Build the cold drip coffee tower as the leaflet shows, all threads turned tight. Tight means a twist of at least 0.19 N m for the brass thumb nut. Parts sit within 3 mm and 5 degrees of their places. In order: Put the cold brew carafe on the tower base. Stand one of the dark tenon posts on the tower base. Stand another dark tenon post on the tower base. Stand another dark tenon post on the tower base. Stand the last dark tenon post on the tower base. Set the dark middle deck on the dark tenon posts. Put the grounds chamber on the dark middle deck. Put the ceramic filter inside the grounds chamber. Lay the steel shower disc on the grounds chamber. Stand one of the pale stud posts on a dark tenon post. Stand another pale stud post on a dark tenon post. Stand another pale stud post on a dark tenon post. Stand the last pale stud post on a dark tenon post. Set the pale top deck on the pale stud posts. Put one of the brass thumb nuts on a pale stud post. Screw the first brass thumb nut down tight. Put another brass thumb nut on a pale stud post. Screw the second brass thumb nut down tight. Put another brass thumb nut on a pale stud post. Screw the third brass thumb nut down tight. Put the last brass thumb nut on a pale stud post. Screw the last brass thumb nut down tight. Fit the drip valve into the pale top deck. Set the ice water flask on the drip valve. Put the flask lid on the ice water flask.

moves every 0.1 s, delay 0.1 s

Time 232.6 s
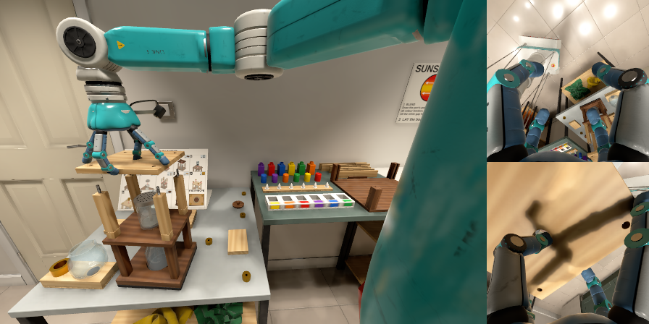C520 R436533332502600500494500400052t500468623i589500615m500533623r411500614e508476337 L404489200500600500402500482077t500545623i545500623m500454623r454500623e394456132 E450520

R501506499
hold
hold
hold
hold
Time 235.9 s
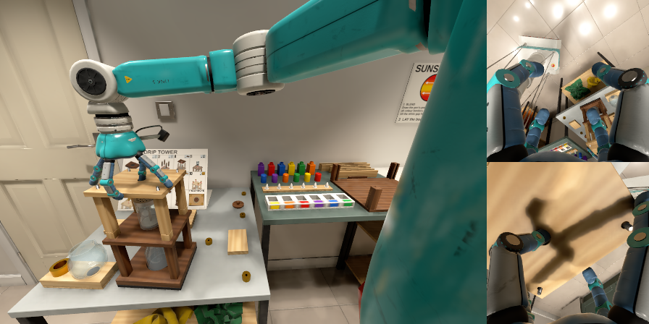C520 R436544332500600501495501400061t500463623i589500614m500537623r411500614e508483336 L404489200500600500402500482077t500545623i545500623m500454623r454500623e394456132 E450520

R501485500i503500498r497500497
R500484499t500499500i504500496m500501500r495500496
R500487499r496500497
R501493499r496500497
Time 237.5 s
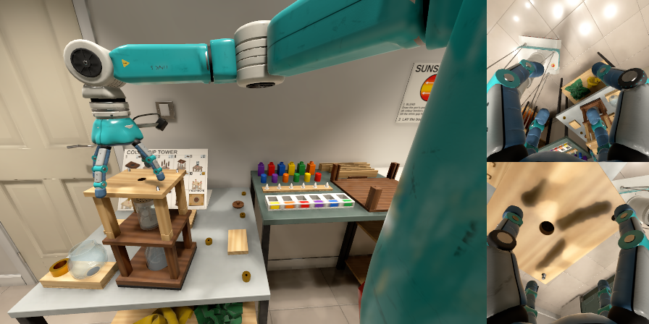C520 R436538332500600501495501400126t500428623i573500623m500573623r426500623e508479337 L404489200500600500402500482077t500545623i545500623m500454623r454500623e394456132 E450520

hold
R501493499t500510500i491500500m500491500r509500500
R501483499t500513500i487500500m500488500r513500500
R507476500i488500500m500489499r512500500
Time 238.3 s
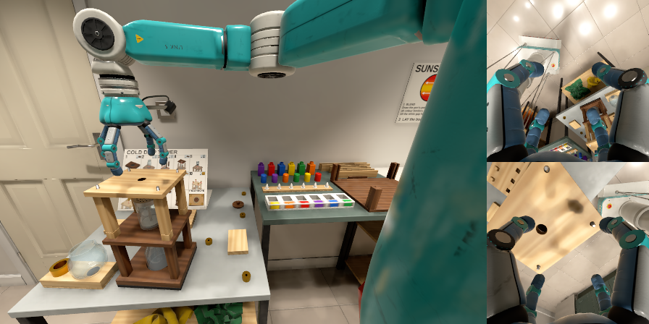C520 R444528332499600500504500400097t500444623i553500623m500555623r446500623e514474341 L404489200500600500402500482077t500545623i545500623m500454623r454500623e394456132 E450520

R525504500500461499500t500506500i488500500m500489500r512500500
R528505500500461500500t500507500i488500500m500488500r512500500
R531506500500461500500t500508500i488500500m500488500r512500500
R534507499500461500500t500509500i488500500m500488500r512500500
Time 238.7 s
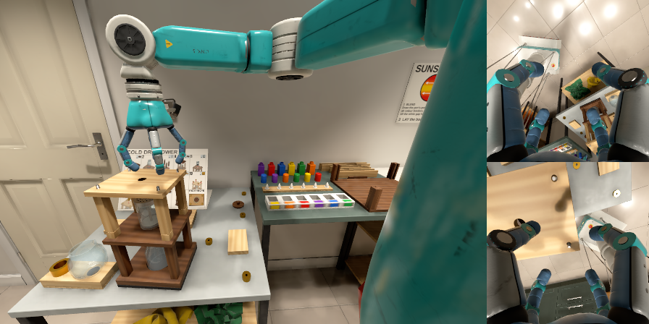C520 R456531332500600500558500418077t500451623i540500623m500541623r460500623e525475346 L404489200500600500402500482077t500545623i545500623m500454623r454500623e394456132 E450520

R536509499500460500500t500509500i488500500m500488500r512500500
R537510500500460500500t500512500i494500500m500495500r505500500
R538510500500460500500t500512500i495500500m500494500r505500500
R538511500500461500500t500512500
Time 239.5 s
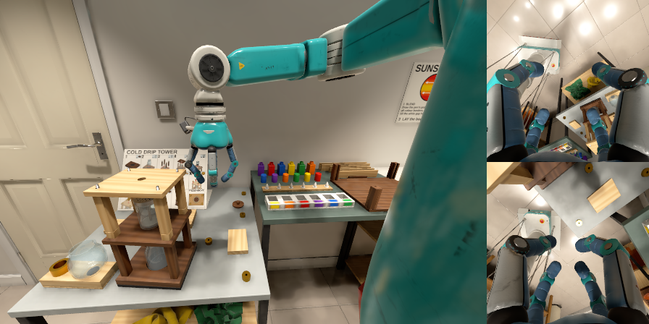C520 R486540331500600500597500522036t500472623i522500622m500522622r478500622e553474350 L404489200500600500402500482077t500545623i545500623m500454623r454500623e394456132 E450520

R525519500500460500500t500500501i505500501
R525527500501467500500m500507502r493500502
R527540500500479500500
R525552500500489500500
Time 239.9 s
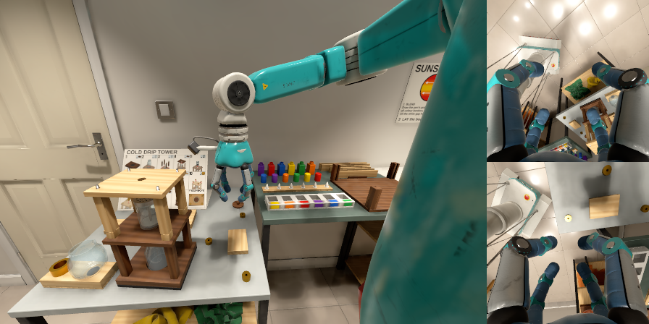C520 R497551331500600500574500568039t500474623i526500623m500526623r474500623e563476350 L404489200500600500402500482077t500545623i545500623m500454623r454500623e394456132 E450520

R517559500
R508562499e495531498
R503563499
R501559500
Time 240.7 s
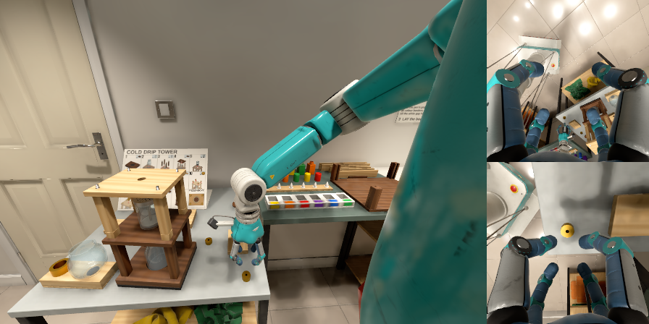C520 R503600331501600499570500572040t500473623i527500623m500527623r473500623e560502346 L404489200500600500402500482077t500545623i545500623m500454623r454500623e394456132 E450520

R501517500
R501509500
hold
hold
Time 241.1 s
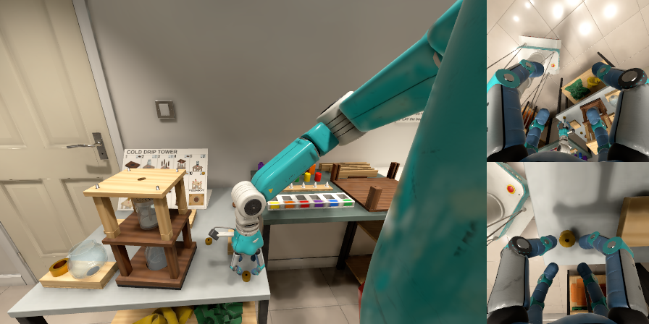C520 R503607331500600500569500572040t500473623i527500623m500527623r473500623e558508343 L404489200500600500402500482077t500545623i545500623m500454623r454500623e394456132 E450520

hold
R500505500
R500512500
R501517499
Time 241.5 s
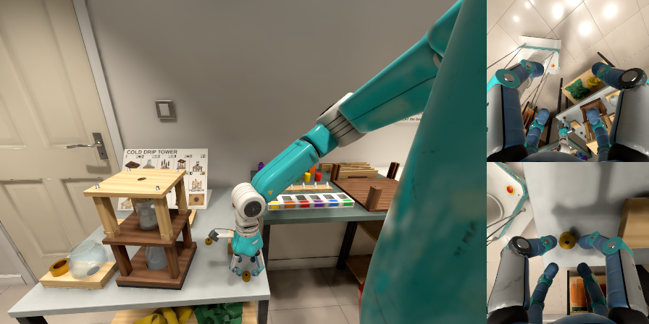C520 R503609331500600500570500572040t500473623i527500623m500527623r473500623e558508343 L404489200500600500402500482077t500545623i545500623m500454623r454500623e394456132 E450520

R501517499
R500514499
R500510499
R500505500
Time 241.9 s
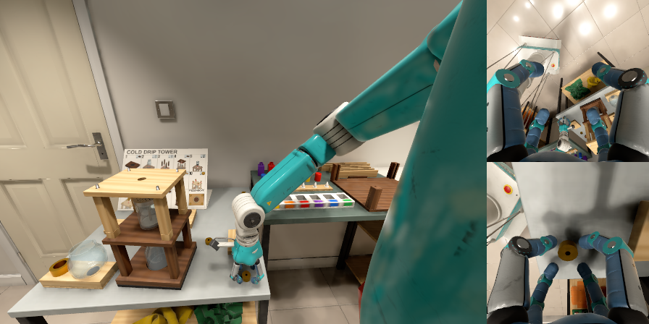C520 R503616331500600500570500572040t500473623i527500623m500527623r473500623e556513341 L404489200500600500402500482077t500545623i545500623m500454623r454500623e394456132 E450520

hold
hold
hold
Rt500506500i495500500m500495500r505500500
hold
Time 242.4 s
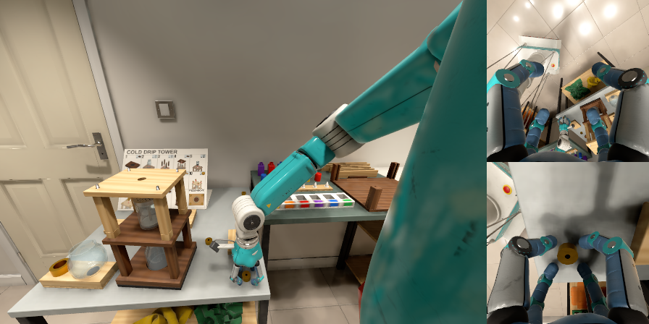C520 R503617331500600500570500572040t500473623i527500623m500527623r473500623e556514341 L404489200500600500402500482077t500545623i545500623m500454623r454500623e394456132 E450520

Rt500506500
Rt500506500i495500500m500495500r505500500
Rt500506500i495500500m500495500r505500500
Rt500506500m500495500r505500500
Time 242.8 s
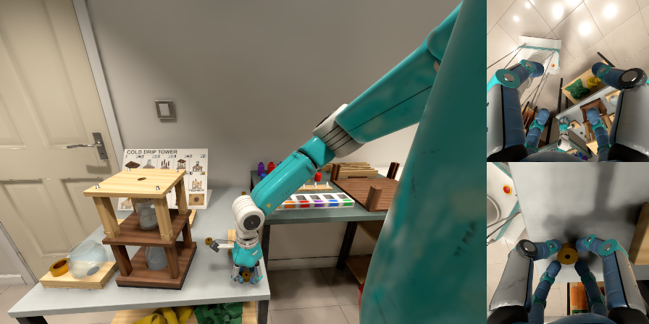C520 R503617331500600500570500572026t500481624i521500623m500521623r479500623e556514341 L404489200500600500402500482077t500545623i545500623m500454623r454500623e394456132 E450520

Rt500506500i495500500m500495500r505500500
Rt500500499i495500500m500500499r505500500
Rt500508496i491500496m500490496r509500496
R501499500t500521487i474500483m500472483r526500483
Rt500531477i462500467m500460467r539500466
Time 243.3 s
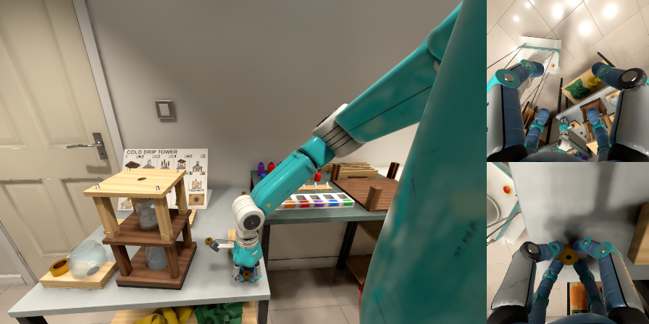C520 R503617331500600500570500572021t500484623i517500623m500519623r483500623e556514341 L404489200500600500402500482077t500545623i545500623m500454623r454500623e394456132 E450520

Rt500533474i460500462m500458461r541500461
R500494499r540500463
R500485499t500531475i461500464m500458462
R500474500m500459463
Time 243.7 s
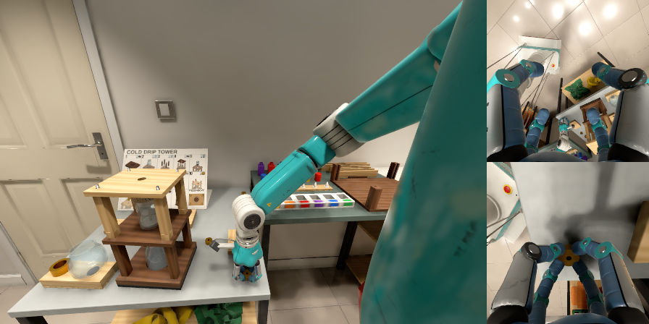C520 R503615331500600500570500572018t500486623i516500622m500517622r484500622e556514341 L404489200500600500402500482077t500545623i545500623m500454623r454500623e394456132 E450520

R501464500
R500454500
R499446500e508465512
R494441500
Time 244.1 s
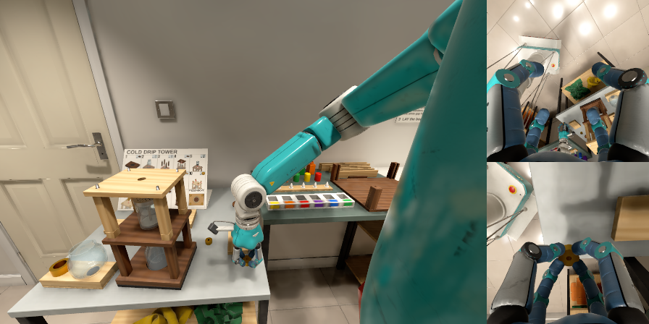C520 R503599331500600500570500572018t500486622i516500622m500518622r484500622e560505344 L404489200500600500402500482077t500545623i545500623m500454623r454500623e394456132 E450520

R488440499
R483445498500493499500
R482456498500480499500
R482464498499469500500
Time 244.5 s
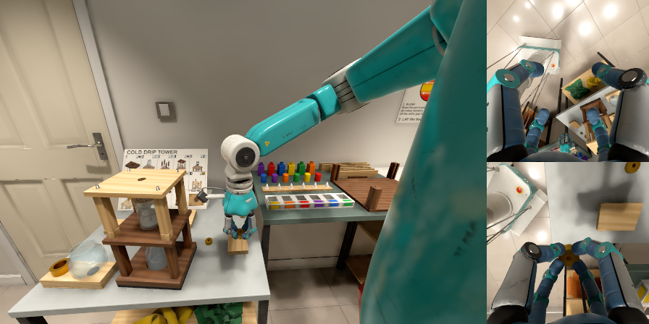C520 R497575331500600500564499577018t500486622i516500622m500518622r484500622e560491348 L404489200500600500402500482077t500545623i545500623m500454623r454500623e394456132 E450520

R481468499499464500500
R478469499500462500500
R475469498501461500500
R473468497500461500500
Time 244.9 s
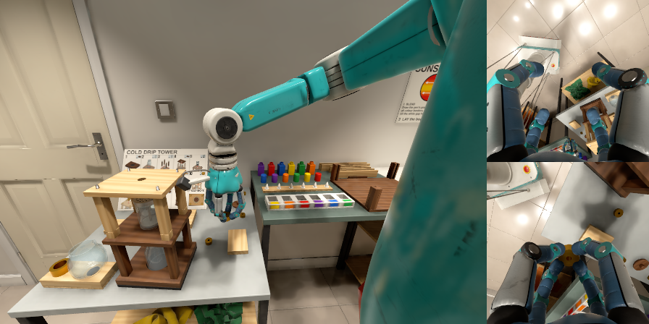C520 R488562331501600500515500599018t500486622i516500622m500518622r484500622e554484350 L404489200500600500402500482077t500545623i545500623m500454623r454500623e394456132 E450520

R472467498500462500500
R471467498500462500500
R471467498500462500500
R471468497500461500500
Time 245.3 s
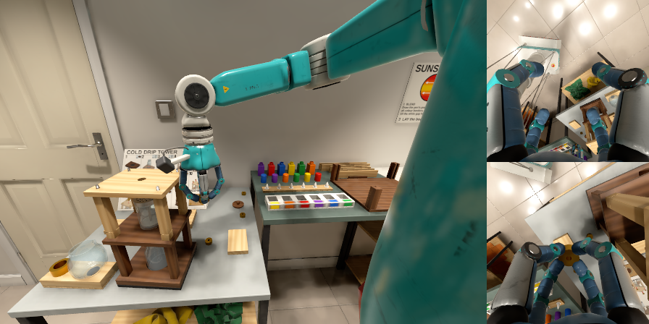C520 R476548330501600500460501591018t500486622i516500622m500518622r484500622e544478350 L404489200500600500402500482077t500545623i545500623m500454623r454500623e394456132 E450520

R473470497501461500500e474486496
R475472498501462500500e477486495
R478475498500462500500
R481479498500463500500
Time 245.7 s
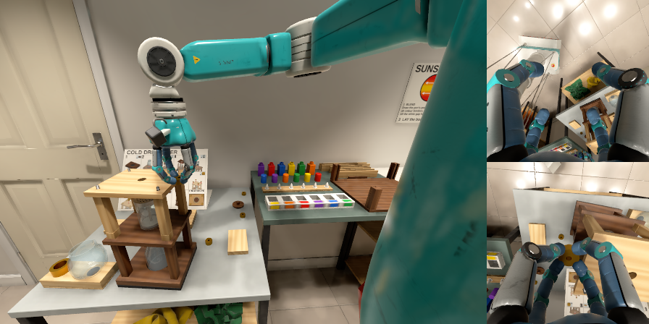C520 R464536329501600500417500555018t500486622i516500622m500518622r484500622e534472348 L404489200500600500402500482077t500545623i545500623m500454623r454500623e394455132 E450520

R484482499500464500500
R484486499500473500500
R480487498500487500500
R482494498
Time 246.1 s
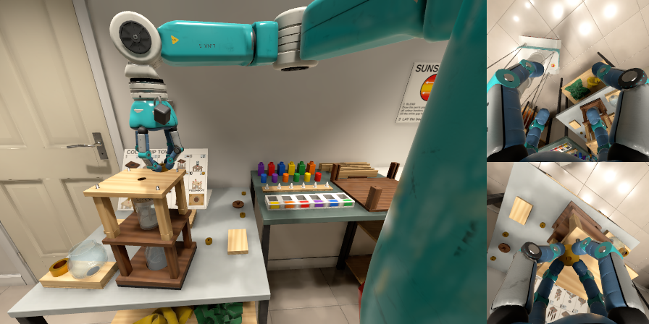C520 R457530329501600500401501514018t500486622i516500622m500518622r484500622e527470346 L404489200500600500402500482077t500545623i545500623m500454623r454500623e394456132 E450520

R491504499
R499508500t500531476r540501462
R502505500
R501500499501500501500
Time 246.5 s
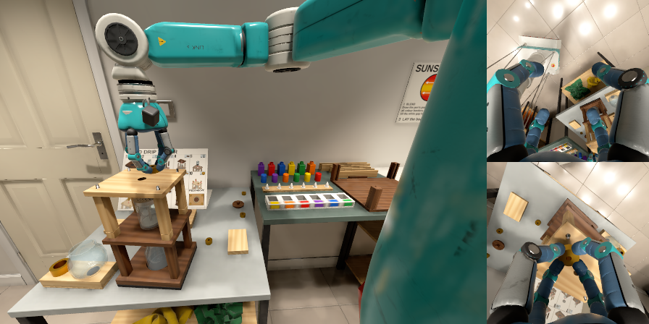C520 R453531329501600500401501513018t500486622i516500622m500518622r484500622e522471345 L404489200500600500402500482077t500545623i545500623m500454623r454500623e394456132 E450520

hold
hold
hold
R503503498
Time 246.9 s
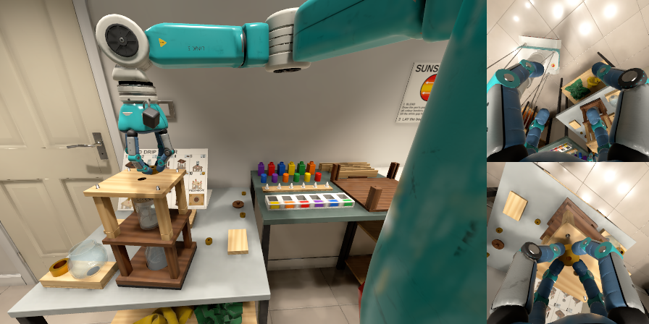C520 R453531329500600501401500513018t500486623i516500622m500518622r484500622e523471345 L404489200500600500402500482077t500545623i545500623m500454623r454500623e394456132 E450520

R504509497500500499500
R503513497
R501513499
R501510500
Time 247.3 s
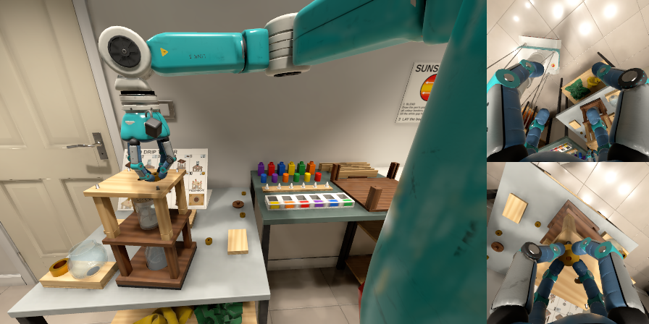C520 R454536328501600500401501513018t500486623i516500622m500518622r484500622e523473345 L404489200500600500402500482077t500545623i545500623m500454623r454500623e394456132 E450520

R501506499
R501502499
R501501499
hold
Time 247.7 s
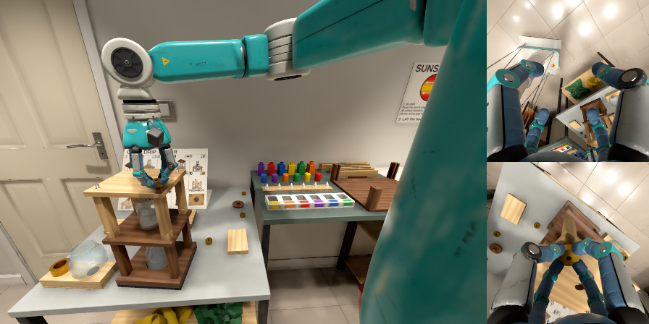C520 R454539328501600500401501513018t500486623i516500622m500518622r484500622e522475345 L404489200500600500402500482077t500545623i545500623m500454623r454500623e394456132 E450520

R500501500
R500501500
R501502499
R501502499
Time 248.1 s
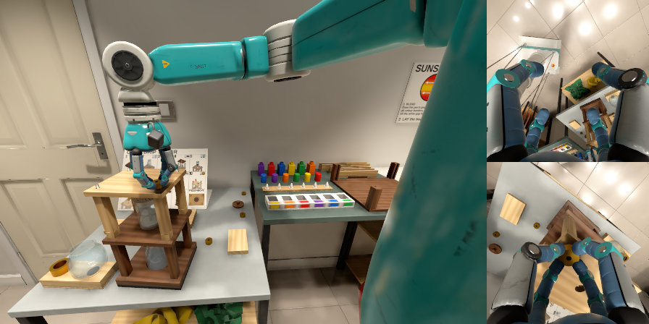C520 R454540328501600500401501513018t500486623i516500622m500518622r484500622e522475345 L404489200500600500402500482077t500545623i545500623m500454623r454500623e394456132 E450520

R501501500
R501500500
hold
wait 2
R500500500499504501500
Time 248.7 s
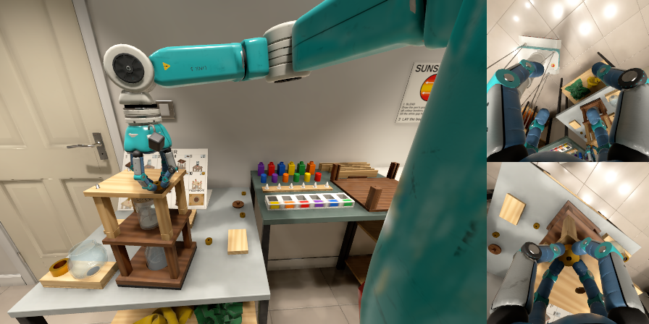C520 R454540328501600501401501513018t500486622i516500622m500518622r484500622e522476345 L404489200500600500402500482077t500545623i545500623m500454623r454500623e394456132 E450520

R501500500499524501500
R501500500500546500500
R501500500500557500500
R500500500500560500500i461501464r540501462
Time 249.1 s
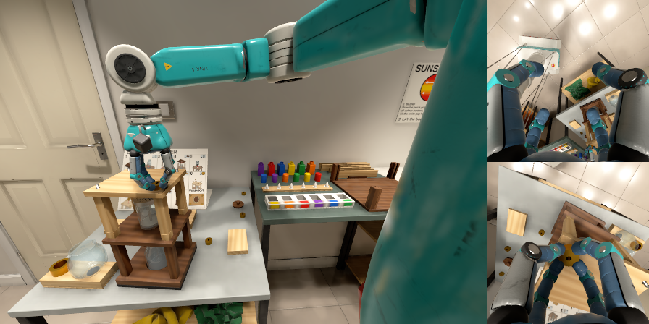C520 R454540328501600500411501545018t500486622i516500622m500518622r484500622e523476345 L404489200500600500402500482077t500545623i545500623m500454623r454500623e394456132 E450520

R501500500500560500500i461501464r540501462e500499500
R501500500500559500500i461501464r540501462
R501500500500560500500i461501464r540501462
R501500500500560500500t500530477i461501465r540501462
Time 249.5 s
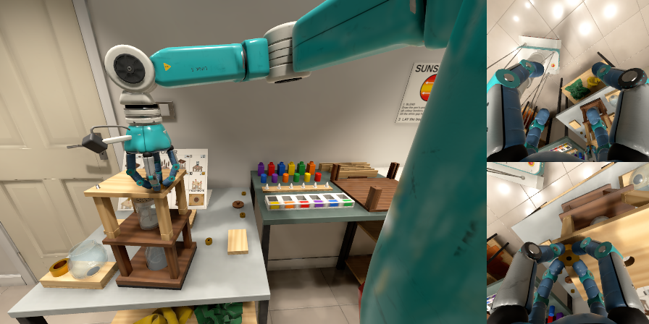C520 R454541328501600500476500597018t500486622i516500622m500518622r484500622e523476345 L404489200500600500402500482077t500545623i545500623m500454623r454500623e394456132 E450520

R501500500500560500500i461501465r540501462
R501500500500559500500i461501465r540501462
R501500500500559500500i461501465r540501462
R501500499500559500500i461501465r540501462
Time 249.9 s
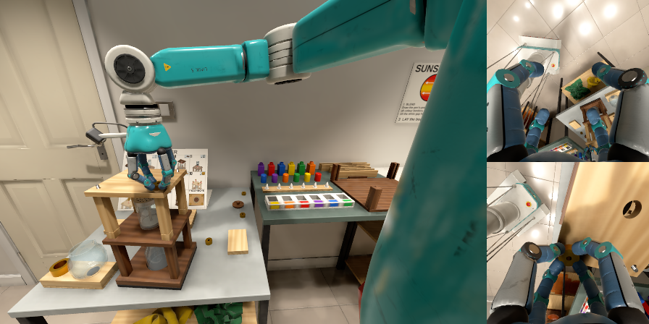C520 R454541328501600500560500580018t500486622i516500622m500518622r484500622e523477345 L404489200500600500402500482077t500545623i545500623m500454623r454500623e394456132 E450520

R501500499500559500500i461501465r540501462
R501500499500559500500i461501465r540501462e500499500
R501500500500559500500i461502465r540501462
R501500500500558500500i461502465r540501462
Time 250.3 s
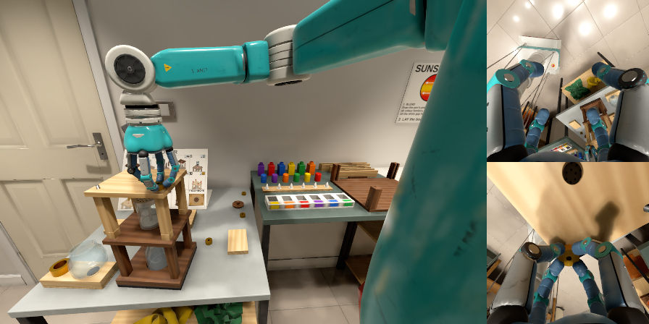C520 R453541328500600500600500505018t500486622i516500622m500517622r484500622e523477345 L404489200500600500402500482077t500545623i545500623m500454623r454500623e394456132 E450520

R501500500499559500500i461502465r540501462
R502500499499559500500i461502465r540501462
R502500499500559499500i461502465r540502462
R501500499500559499500i461502465r540502462
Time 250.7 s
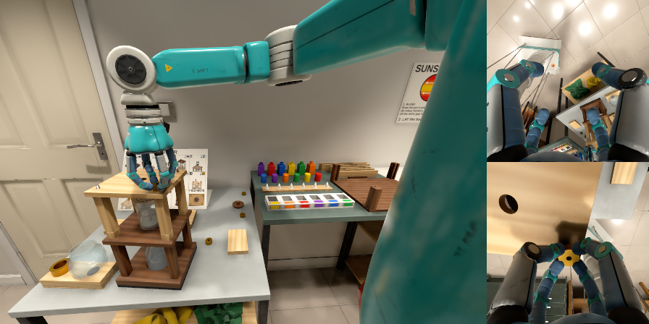C520 R454541328500600499569500427018t500486623i516500622m500517622r484500622e523478345 L404489200500600500402500482077t500545623i545500623m500454623r454500623e394456132 E450520

R500500499500559500500i461502465r540502462
R501500499500559500500i461502464r540502462e500500500
R501500499499558500500i461502465r540502462
R501500499499555500500i461502465r540502462
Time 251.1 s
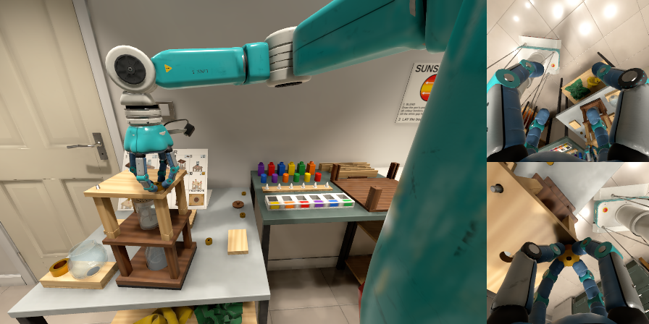C520 R454541328500600500489500401018t500486622i516500622m500517622r484500622e523478345 L404489200500600500402500482077t500545623i545500623m500454623r454500623e394456132 E450520

R501500499500535500500i461502464r540502462
R500500499500513500500i461502464r540502462
Ri461502464r540502462
Ri461502465r540502462
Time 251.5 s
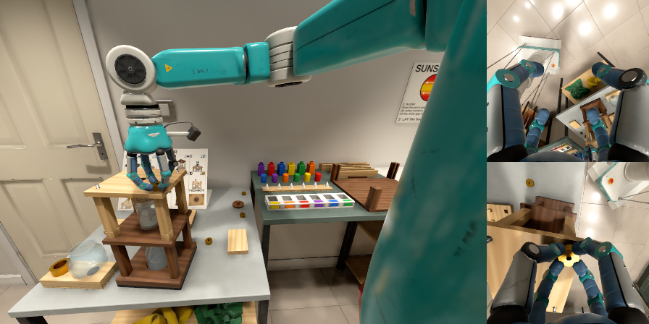C520 R454541328500600500440500420018t500486622i516500622m500518622r484500622e523478345 L404489200500600500402500482077t500545623i545500623m500454623r454500623e394456132 E450520

Rt500524484i467502475m499465474r534502473
Rt500509496i487501494m500486494r514501494
Rt500499500i501500500m500501500r499500500
Rt500498500i502500500m500502500r498500500
Rt500497500i503500500m500503500r497500500
Rt500497500i503500500m500503500r497500500
Rt500493500i506500500m500505500r495500500
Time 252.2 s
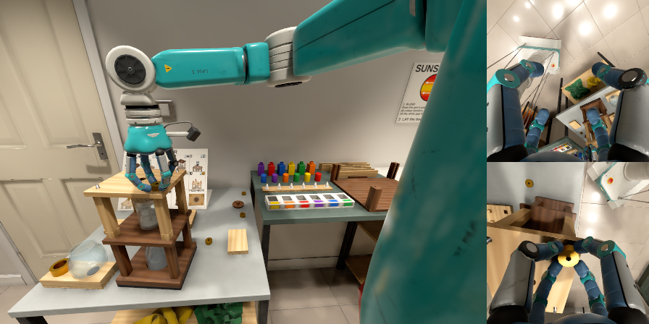C520 R454541328500600500440500420025t500483623i519500622m500521623r481500623e523478345 L404489200500600500402500482077t500545623i545500623m500454623r454500623e394456132 E450520

Ri504500500m500503500r495500500
Rt500496500r497500500
Ri501500501
R501498500500496500500
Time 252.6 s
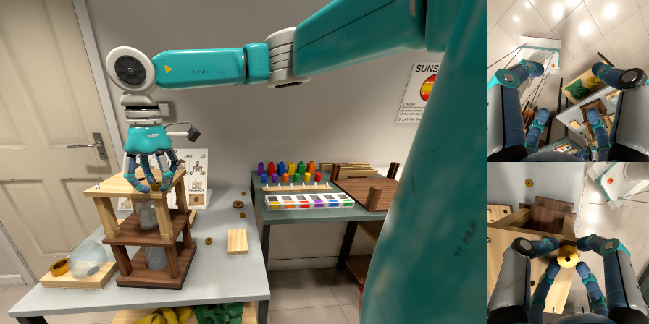C520 R454541328500600500440500420034t500477623i523500622m500524623r476500623e523478345 L404489200500600500402500482077t500545623i545500623m500454623r454500623e394456132 E450520

R501498500500475500500
R501498500500452500500
R500499499500442500500
R500499499500440500500
